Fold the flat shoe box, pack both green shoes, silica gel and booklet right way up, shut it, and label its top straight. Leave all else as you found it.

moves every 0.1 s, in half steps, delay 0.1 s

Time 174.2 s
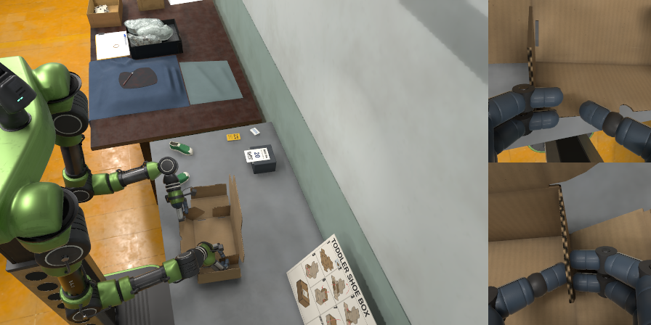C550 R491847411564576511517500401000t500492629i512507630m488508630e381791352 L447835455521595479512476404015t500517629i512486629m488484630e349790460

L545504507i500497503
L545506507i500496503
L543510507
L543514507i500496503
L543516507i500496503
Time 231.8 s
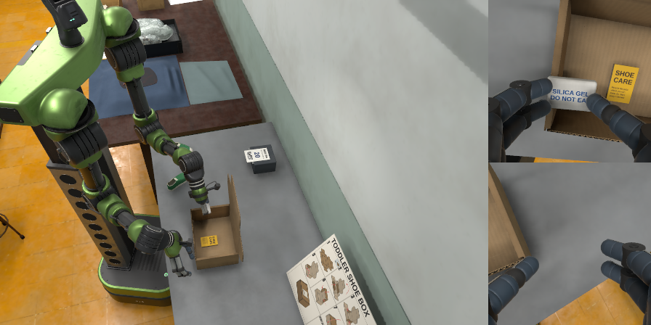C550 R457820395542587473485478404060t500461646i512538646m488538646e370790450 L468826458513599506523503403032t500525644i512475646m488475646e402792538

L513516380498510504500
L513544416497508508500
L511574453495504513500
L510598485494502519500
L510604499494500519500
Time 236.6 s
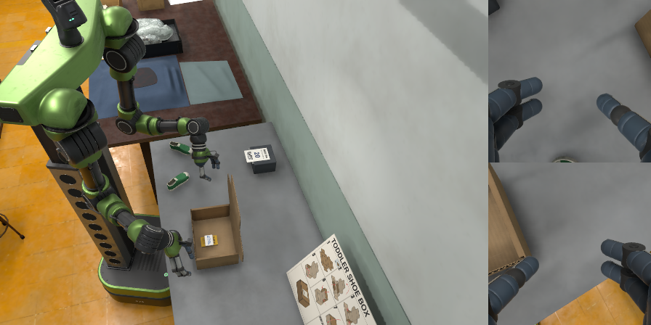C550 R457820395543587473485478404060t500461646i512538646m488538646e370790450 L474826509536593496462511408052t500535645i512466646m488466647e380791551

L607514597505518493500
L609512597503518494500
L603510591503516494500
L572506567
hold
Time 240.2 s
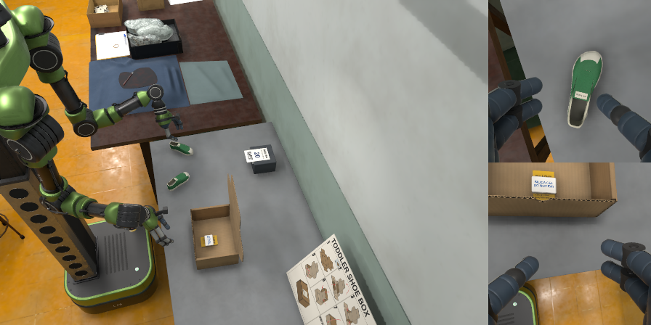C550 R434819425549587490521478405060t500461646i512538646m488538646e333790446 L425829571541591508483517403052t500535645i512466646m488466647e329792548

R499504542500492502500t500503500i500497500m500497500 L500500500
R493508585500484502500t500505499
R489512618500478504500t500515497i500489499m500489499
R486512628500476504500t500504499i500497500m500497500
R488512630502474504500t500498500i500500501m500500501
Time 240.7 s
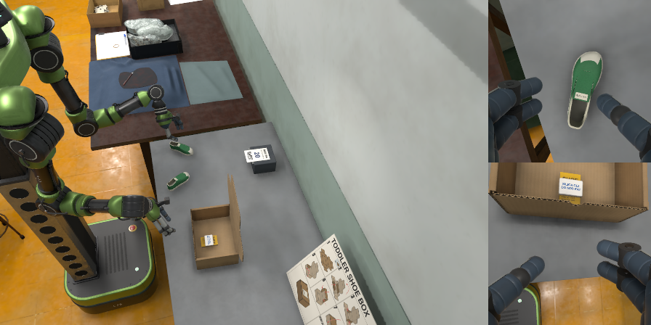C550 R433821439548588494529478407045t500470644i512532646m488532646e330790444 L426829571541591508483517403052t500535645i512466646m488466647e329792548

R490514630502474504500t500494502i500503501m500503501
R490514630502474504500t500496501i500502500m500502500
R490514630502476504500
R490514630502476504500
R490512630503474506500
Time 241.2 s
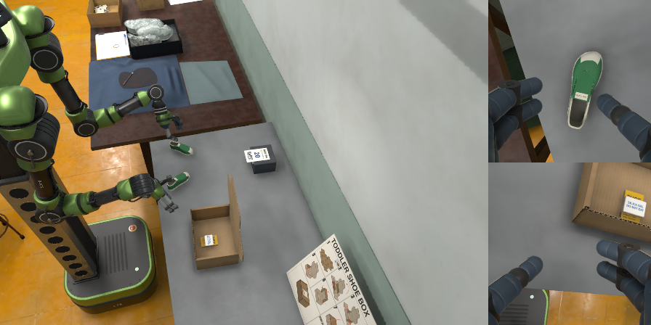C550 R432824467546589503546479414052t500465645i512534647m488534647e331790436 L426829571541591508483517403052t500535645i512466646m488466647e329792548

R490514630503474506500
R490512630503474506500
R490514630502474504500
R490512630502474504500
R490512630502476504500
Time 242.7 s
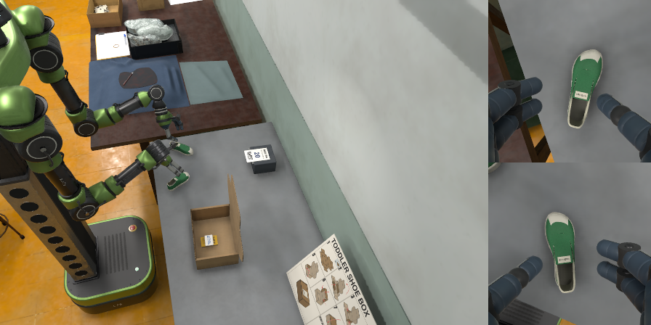C550 R428832515535593514572484432052t500465645i512534647m488534647e354792441 L425831570539592508481517403052t500535645i512466646m488466647e329792548

R500576500480502518500 L503564488507514527500
R498564498487502511500 L501558490506510521500
R498554498491500507500 L497550492504506514500
R498538498 L498544496503502508500
R498522498 L498542498503500506500
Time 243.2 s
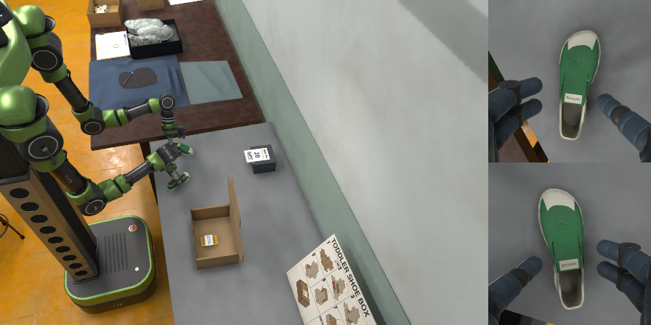C550 R428847515525597502572483433052t500465645i512534647m488534647e360791446 L426843569524596510471517406052t500535645i512466646m488466647e336791550

L500530498
L500518498
hold
L498502500
hold
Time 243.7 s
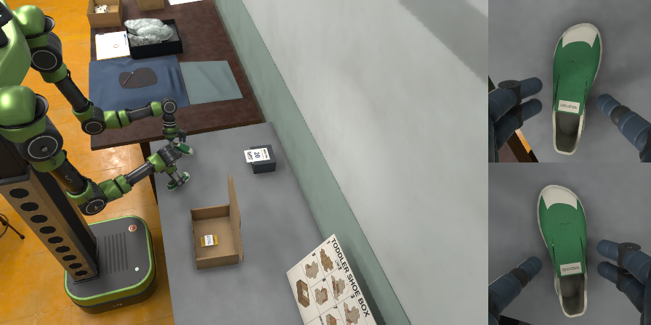C550 R428850514524597501572483433052t500465645i512534647m488534647e361791447 L426850569522597511470517406052t500535645i512466646m488466647e337791551

Rt500505500i500495500m500495500 Lt500495500i500505500m500505500
hold
Rt500505500i500495500m500495500 Lt500495500m500505500
Rt500505500i500495500m500495500 Lt500495500i500504500m500505500
Rt500505500i500495500m500495500 Lt500495500i500504500m500505500
Rt500505500i500495500m500495500 Lt500495500i500504500m500505500
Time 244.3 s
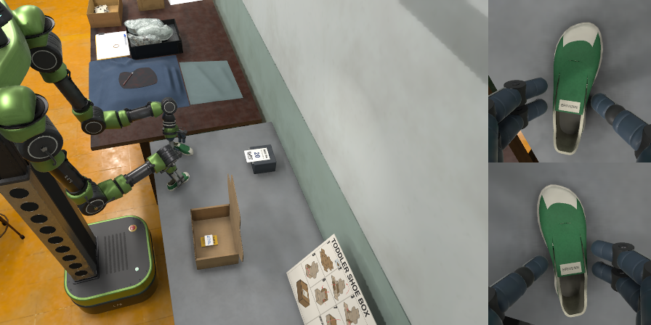C550 R428850514524597501572483433040t500471645i512528647m488528647e361791447 L426850569522597511470517406040t500529645i512471646m488472647e337791551

Rt500505500i500495500m500495500 Lt500495500i500504500m500505500
Rt500505500i500495500m500495500 Lt500495500i500504500m500505500
Rt500505500i500495500m500495500 Lt500495500i500504500m500505500
Rt500499500i500500499m500495500 Lt500501500i500504500m500501500
Rt500503499i500497499m500498499 Lt500498499i500501500m500502499
Rt500508497i500494498m500495498 Lt500494498i500503499m500504498
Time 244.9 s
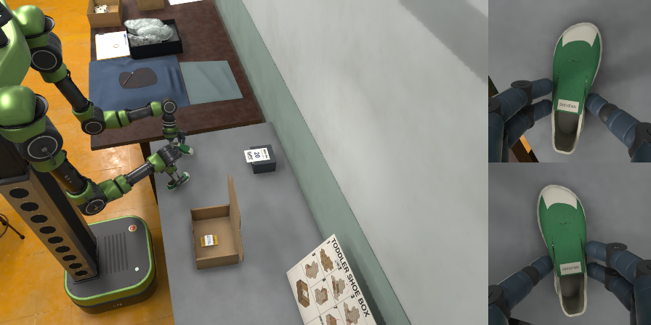C550 R428849514524597501572483433029t500476646i512523647m488522647e361791447 L426849569522597511470517406029t500523646i512476647m488477647e337791551

Rt500512496i500492498m500494498 Lt500490497i500505499m500507498
Lt500489497i500506498m500508498
R498494500t500510497m500493498 L498494498
R498486500i500492498 L498486498i500507498
R498466498504500498500t500509498 L498466498498500496500
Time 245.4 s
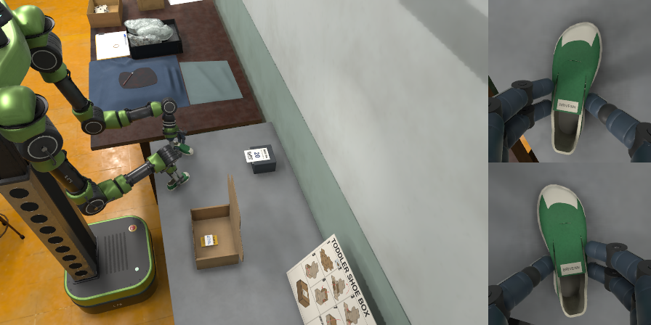C550 R428849514524597501572483433028t500478645i512523646m488522647e361791447 L426849569522597511470517406027t500522645i512477646m488478646e337791551

R498440498509500493500 L498440500497500488500
R498418496515502488500 L496416500494500481500
R498406496517500486500 L494406499493500477500
R496418496515500486500 L496420498496500478500
R498450498 L498450498
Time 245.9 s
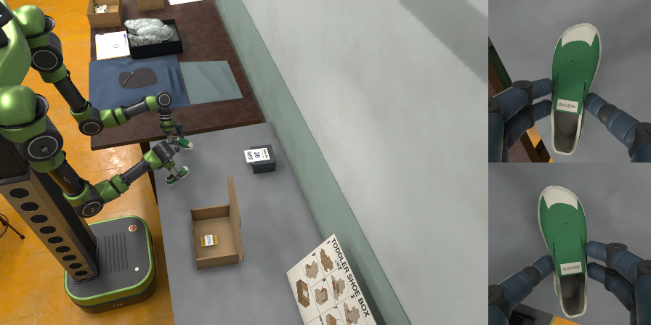C550 R428837514530595508571483432028t500478645i512523646m488522647e358792444 L426837569531595508472517406027t500522645i512477646m488478646e334791550

hold
hold
hold
L498498500
hold
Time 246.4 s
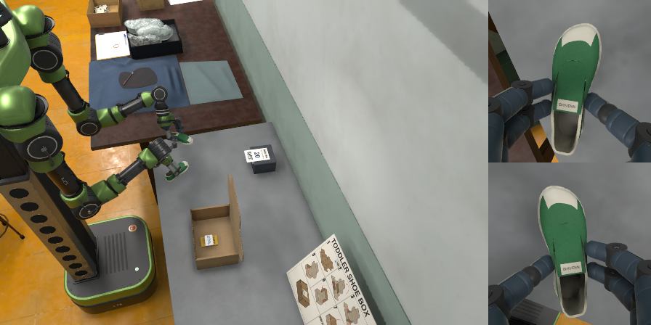C550 R428831514533594511571483431028t500478645i512523646m488522647e356792443 L426831569536593507473518405027t500522645i512477646m488478646e332791549

hold
L496498498
R498498498
hold
hold
R497482488500516500500 L477488488496488500500
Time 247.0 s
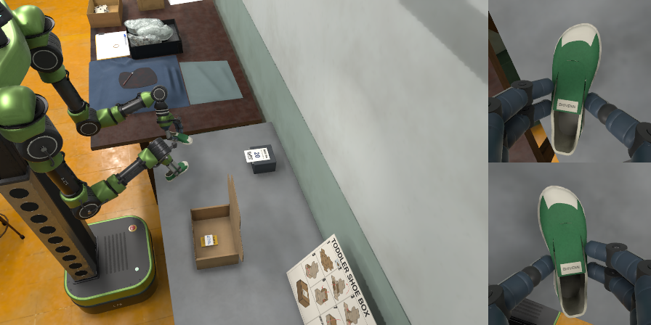C550 R428831514533594511571483431028t500478645i512523646m488522647e356792443 L426831569536593507473518405027t500522645i512477646m488478646e332792549

R498466478500532500500 L455480477494474503500
R497452472500544500500 L438474469494464503500
R499448472500548500500 L434472465494462503500
R499448472500550500500 L434472465494462503500
R501450472500550500500 L436472465492460503500
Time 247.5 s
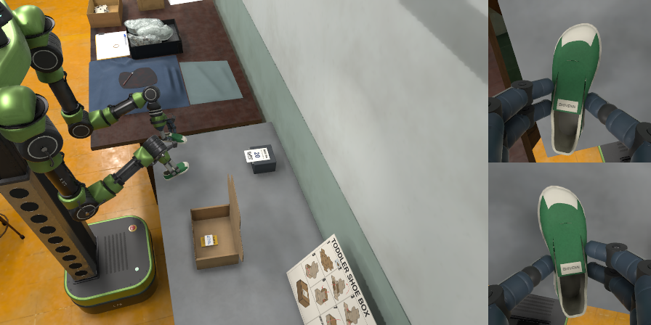C550 R428824510534594504555483418027t500478645i512523646m488522647e354792441 L417827565533594510489515402027t500522645i512477646m488478646e322792545

R501450472500550498500 L436474467492460505500
R499452472500546498500 L436474467492460505500
R498466480500532498500 L436474467494462503500
L438474469494464503500
R500492496500506500500 L455480477496474502500
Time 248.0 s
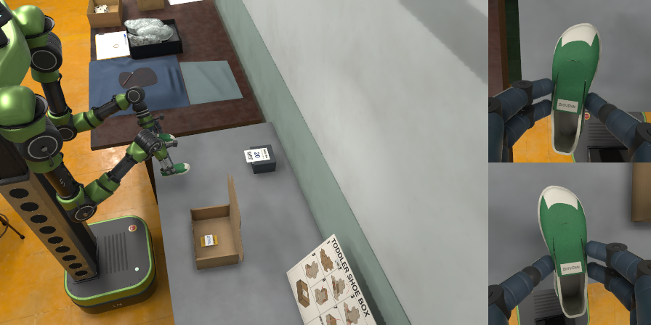C550 R428814504534594492524483404027t500478645i512523646m488522647e353792440 L403822558526595514518510402027t500522645i512477646m488478646e307791540

hold
R500498500
hold
hold
hold
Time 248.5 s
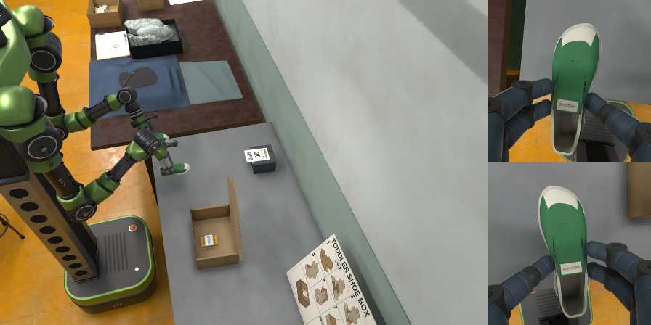C550 R428814504534594491521483404027t500478645i512523646m488522647e353792440 L398819555524596516529508405027t500522645i512477646m488478646e301790539

B501498500
B504490498
B508479496
B512469494
B515459492
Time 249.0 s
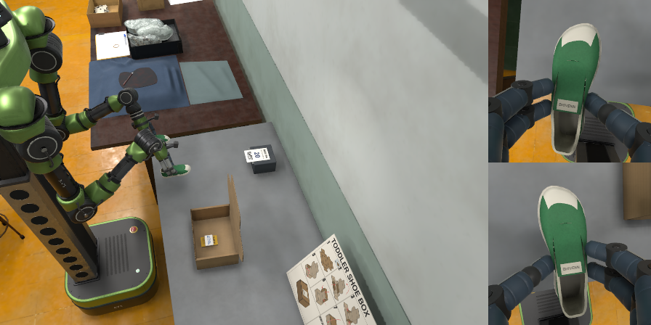C550 R430813501534594491521483404027t500478645i512523646m488522647e355792436 L400819552524596515528508404027t500522645i512477646m488478646e304790535

B518451490
B520445489
B522441488
B523439488
B523438488
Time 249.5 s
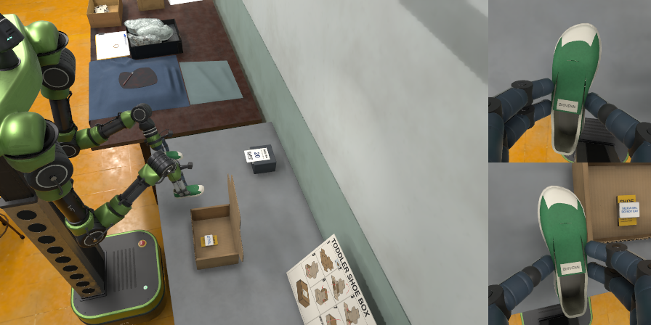C550 R448814472533594490517483403027t500478645i512523646m488522647e370792412 L420819524524596515525508403027t500522645i512477646m488478646e322790512

B522440488
B521444489
B519449490
B517456492
B513465493
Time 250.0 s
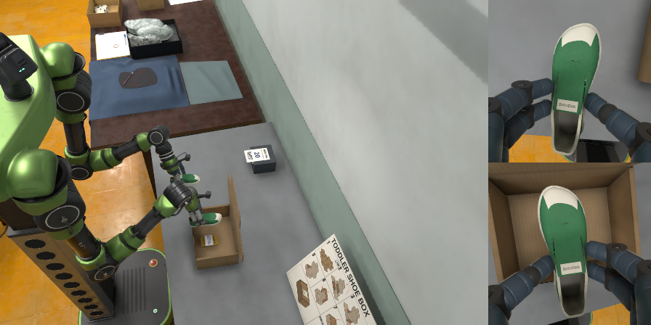C550 R467814439533594489513484402027t500478645i512523646m488522647e386792382 L441819492525596514521509403027t500522645i512477646m488478646e343790485

B510475495
L495500507 B506485497
hold
hold
hold
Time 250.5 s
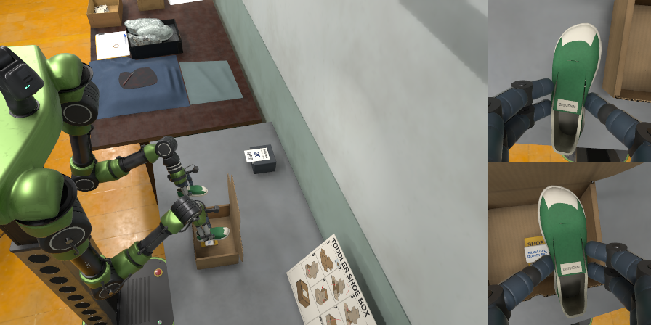C550 R474814426533594488511484402027t500478645i512523646m488522647e392792371 L449819480525596513519509402027t500522645i512477646m488478646e350790474

hold
Lt500492498i500508498
hold
hold
hold
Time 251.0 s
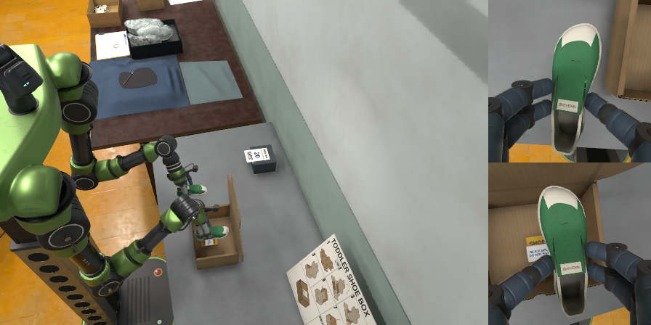C550 R474814427533594488511483402027t500478645i512523646m488522647e392792371 L449820480525596513519508402027t500522645i512477646m488478646e350790474

hold
R498542496500500502500
R501586492498500504500
R503616490499500510500
R505618493498500514500
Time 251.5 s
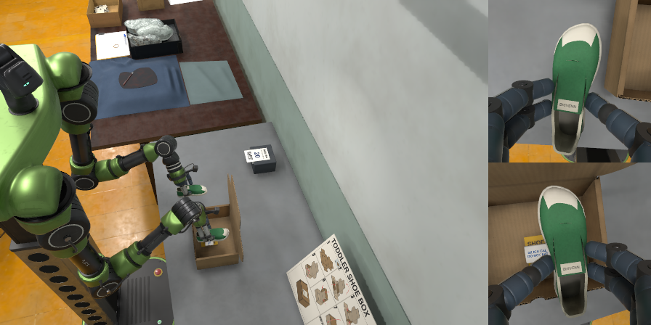C550 R474820426532594488512483402027t500478645i512523646m488522647e391792370 L449819480525596513519508402027t500522645i512477646m488478646e350790474

R506614497498500516500
R506608501498500516500
R504588500497500512500
R502562500
R500534498
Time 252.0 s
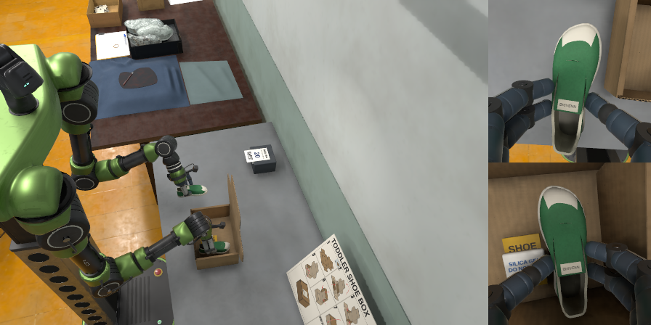C550 R475844426521597486514483402027t500478645i512523646m488522647e393792371 L449820480525596513519508402027t500522645i512477646m488478646e350790474

R498516498t500507498i500494499m500494498
Rt500502499i500498499m500498499
Rt500499500i500501500m500501500
Rt500498500i500502500m500502500
Rt500497500i500503500m500503500
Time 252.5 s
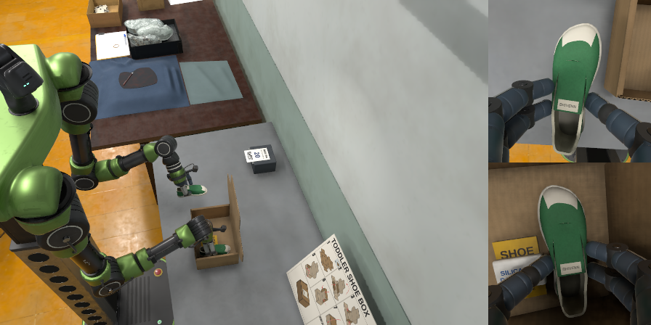C550 R476849426520597485514483402029t500477645i512524646m488522647e393792371 L449819480525596513519508402027t500522645i512477646m488478646e350790474

Rt500496500i500504500m500504500
Rt500496500m500504500
Ri500502500
Rt500498500
Rt500498500
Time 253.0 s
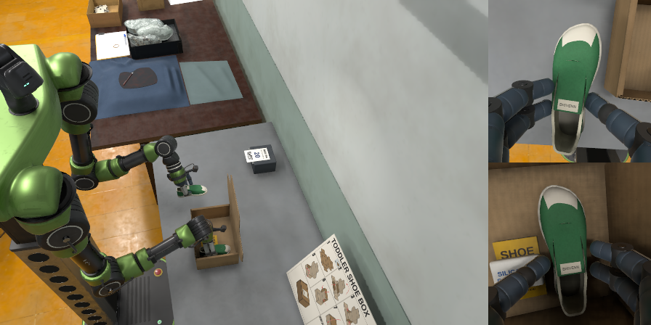C550 R476849426520597485514483402038t500472645i512528647m488527647e393792371 L449819480525596513519508402027t500522645i512477646m488478646e350790474

hold
hold
hold
R498480500
R496458498 L501498494
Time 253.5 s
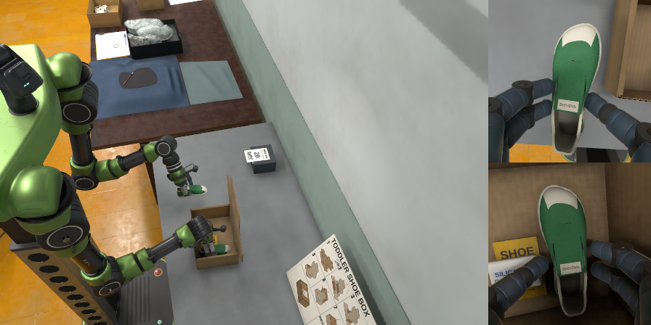C550 R476848426520597485514483402040t500471645i512528647m488528647e393792371 L449819480525596513519508402027t500522645i512477646m488478646e350790474

R494426499501500492500 L522502465504500500500
R492404497502500486500 L545506433506498497500
R489392493504500481500 L562508409508498497500
R486392485504500481500t500496500i500504500m500505500 L567508400508498497500
R477416456505500487500t500490500i500510500m500510500 L569508398508498497500
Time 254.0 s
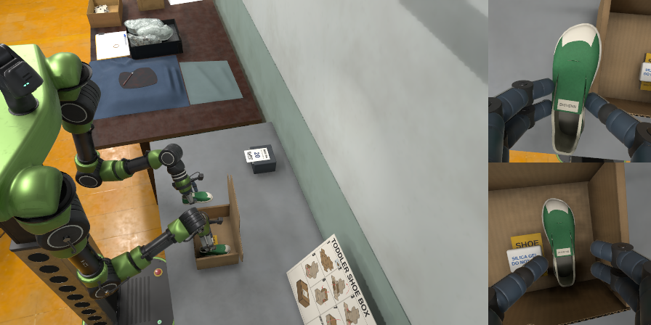C550 R475831425528595487512483402041t500470645i512528647m488528647e391792370 L457821470526595517520512403027t500522645i512477646m488478646e355791478

R470442427507498493500t500491500 L567510400508498497500
R465468397508498501500 L555526415506498499500
R461480382508498503500 L541544437502498504500
R458486376509498505500 L526568465499500510500
R459488384507498505500 L517584486497500512500
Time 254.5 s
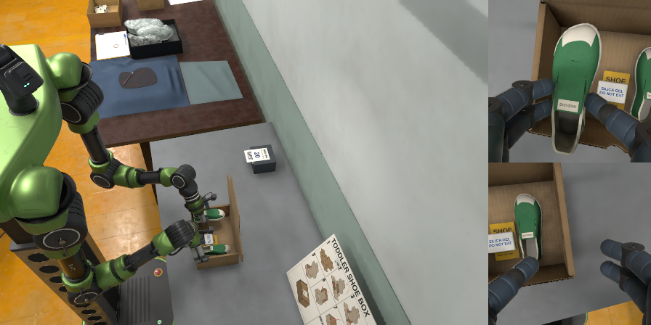C550 R468821407531595493513489402059t500461645i512537647m488537647e378791364 L469827452524594522522517404027t500522645i512477646m488478646e370792479

R471492419504498504500 L510594499496500515500
L506594503496500515500
R494498487 L504578502497500510500
L500558502499500506500
L498534500
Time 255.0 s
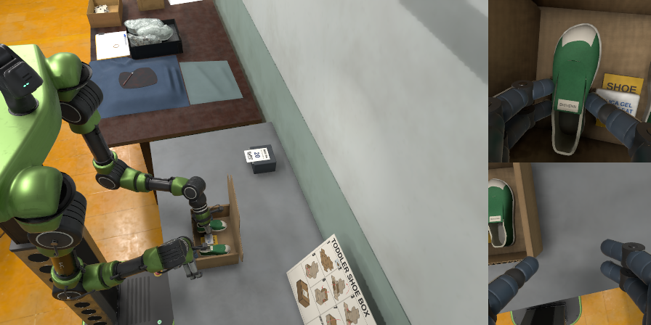C550 R464820394529596497515492401060t500461645i512538647m488537647e369790366 L471845451514597520520517404027t500522645i512477646m488478646e376792477

Lt500494498i500506498m500505499
Lt500498499i500502499m500502499
Lt500501500i500499500m500499500
L498500500t500502500i500498500m500498500
Lt500503500i500496500m500497500
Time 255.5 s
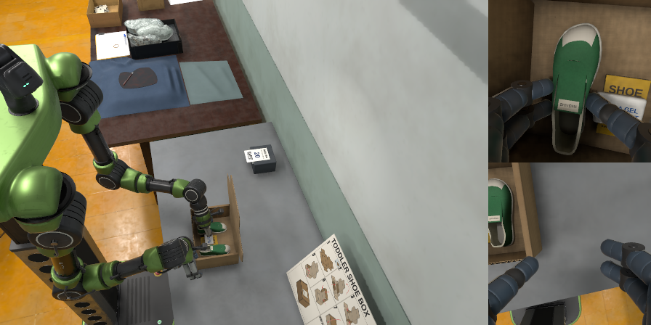C550 R464820394529596496514492401060t500461645i512538647m488537647e369790366 L471848451514597520520517404030t500524645i512476646m488477647e376792477

Lt500504500i500495500m500496500
Lt500504500i500497500m500496500
Li500499500
hold
hold
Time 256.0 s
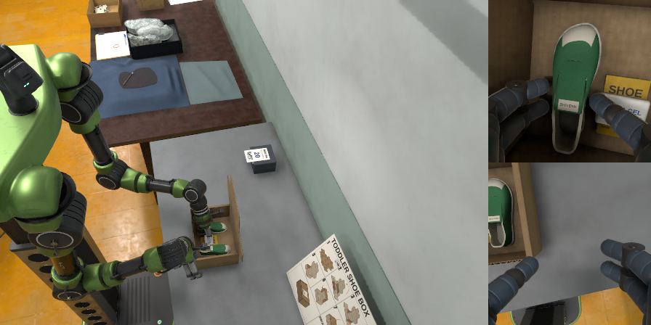C550 R464820394529596496514492401060t500461645i512538647m488537647e369790366 L471849451514597520520517404039t500528645i512472646m488472647e376792477

hold
hold
hold
R500500500
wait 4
R505470530508496485500t500505500i500495500m500495500 L500480500
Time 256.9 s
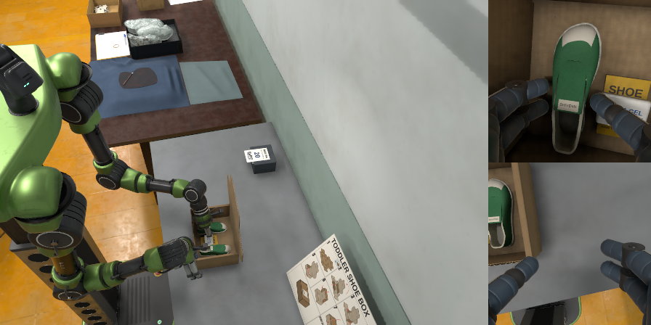C550 R464820394529596496514492401060t500461645i512538647m488537647e369790366 L471849451514597520520517404039t500529645i512472646m488472647e376792477

R515442561517492470500 L498458500
R521420584523488457500t500505500i500495500m500495500 L496426498501500494500
R524414592525486455500t500505500i500495500m500495500 L492406499502500486500
R524414592525486453500t500505500i500495500m500495500 L488394501502500482500
R526414592527484453500t500503500i500498500m500498500 L487394509502498480500t500504500i500496500m500496500
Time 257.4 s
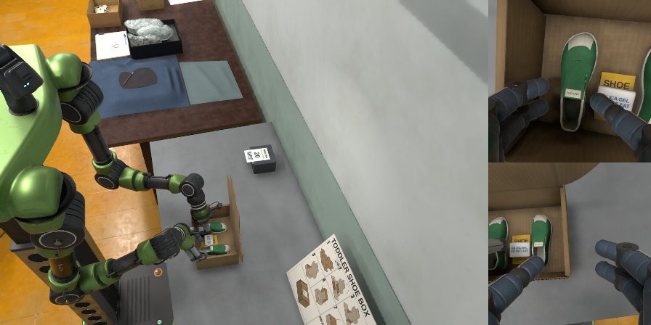C550 R469807408550586510520500402047t500467645i512532647m488531647e367789363 L471836451519596521521517404039t500529645i512472646m488472647e375792477

R526414592527484453500t500513497i500490498m500490498 L490408535494494481500t500513500i500487500m500487500
R528414591527486453500t500505499i500496499m500496499 L491428563486488481500t500519500i500481500m500481500
R528414591527486453500t500512497i500490498m500490498 L494446593478484482500
R528414589525486451500t500495502i500503501m500503501 L494458611474482483500
R533414583522488447500 L493462621472480481500
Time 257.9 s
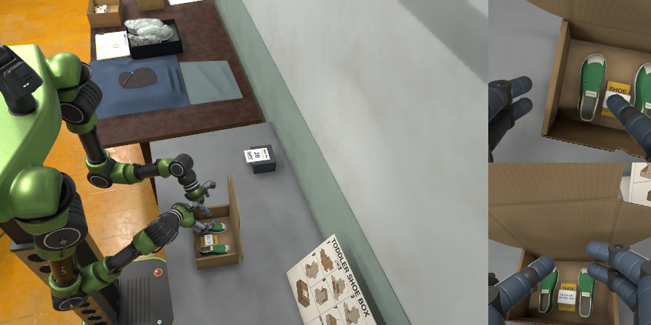C550 R475790426571564529531509405030t500477644i512524645m488524645e369789359 L470820460530594516528507404071t500545646i512456647m488456647e366792479

R539412576520490443500t500492502 L493464623472480481500
R548408567518494440500 L493464623472480483500
R555410558514496440500 L495466617474480483500
R560432548510498449500 L495476583483486488500
R562462537508500461500
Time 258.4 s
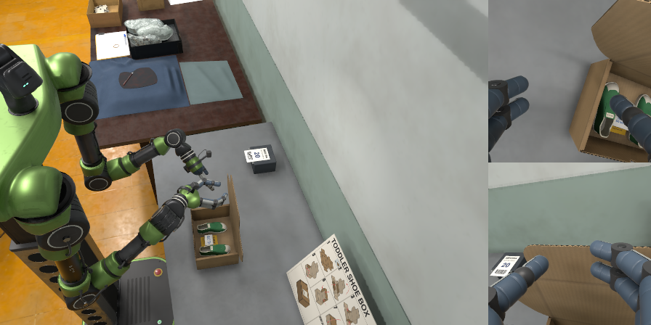C550 R486768444589522541541505409040t500471646i512528647m488527647e377791361 L469812488542591499541480411078t500548645i512453646m488453647e362792475

R565494525506500477500 L497496512
R564516515
R545518507
R523512504500500498500
hold
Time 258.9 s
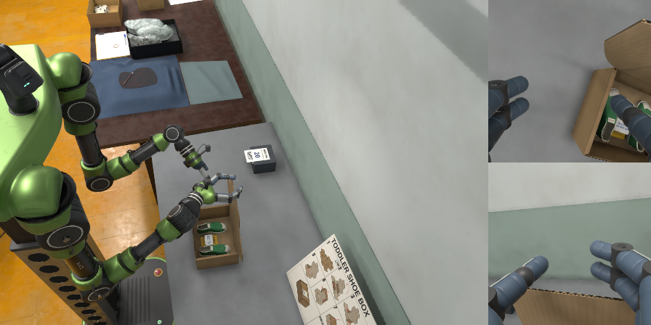C550 R499768449591509541541503409040t500471646i512528647m488527647e386792367 L469811491543590498542478412078t500548645i512453646m488453647e362792474

hold
hold
R498498498
R496504498 L502494518496492498500
R492512499500498500500 L507486547490480497500
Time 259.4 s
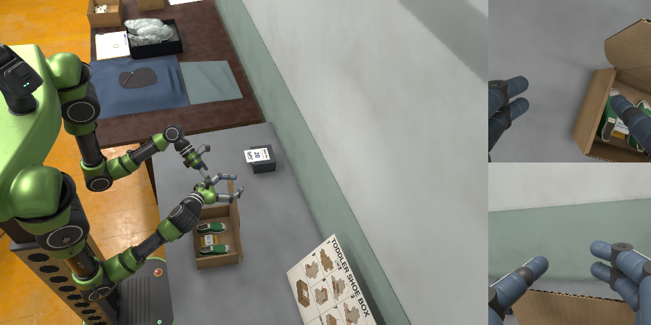C550 R499768449591508541541502409040t500471646i512528647m488527647e386792367 L469811491543590498543478412078t500548645i512453646m488453647e362792474

R482520498 L520478568485468494500
R472518497 L534472573481460492500
R461514494 L559470558479456492500
R457510493 L585470539479454490500
R453514491 L585474521483462490500
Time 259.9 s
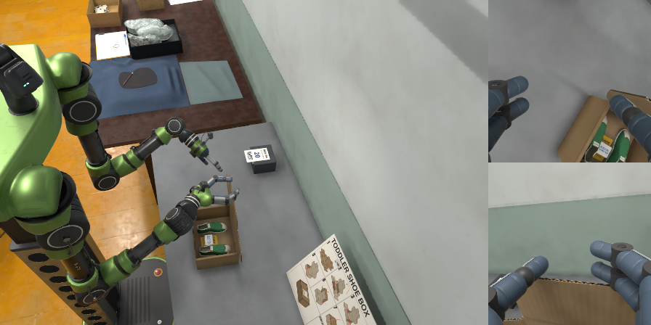C550 R495771448590508542542502409040t500471646i512528647m488528647e383792365 L476806504547588498562466429078t500548645i512453646m488453647e367792476

R449520490 L557484508489476493500
R445528490
R445540490 L506496497
R449552492m500501500
R457562493
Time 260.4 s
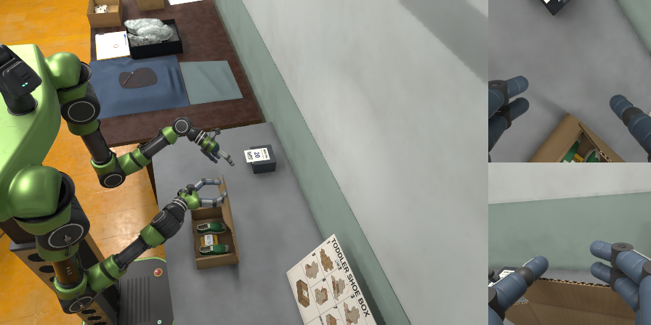C550 R483774446591508542542500409040t500471646i512528647m488527646e374790358 L485803506551586500569459441078t500548645i512453646m488453647e373792479

R467566494
R473564495
R481564496
R489564495
R500564496m500502501
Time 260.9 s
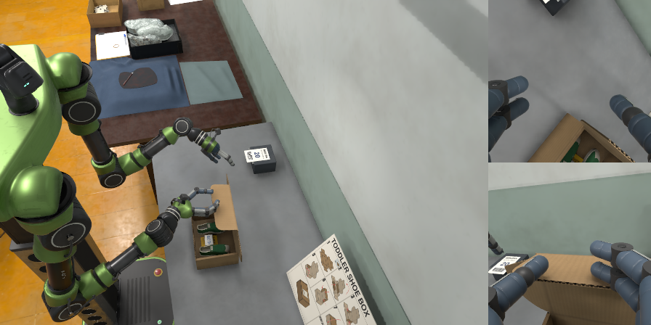C550 R477787445590508542542501409040t500471646i512528647m488527646e368788351 L486804505551586500569459441078t500548645i512453646m488453647e373792479

R508566497
R510554499
R508534497
R504516498
hold
